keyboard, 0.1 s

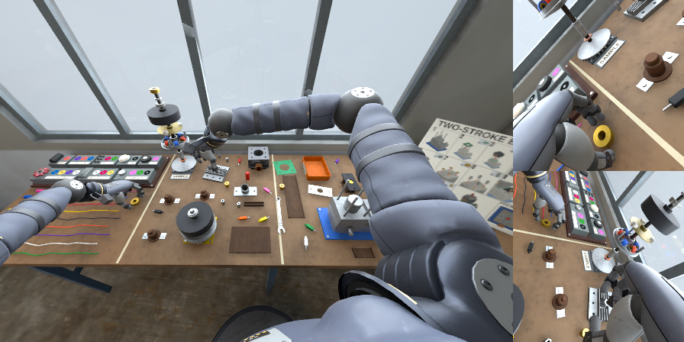R -179 417 442, 0 100 0, -81 0 59, 22, tips 17 21 107, 17 73 108, 6 43 74, -10 40 66, -21 39 60. L -509 592 418, 1 100 4, -29 4 -96, 44, tips 15 -17 125, 24 -77 125, 6 -77 125, -10 -40 66, -22 -39 60. Base. Head -24 45. Camera 1390, 0 71 71, 100 0 0

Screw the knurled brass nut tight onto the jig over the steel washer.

L> f1 x1
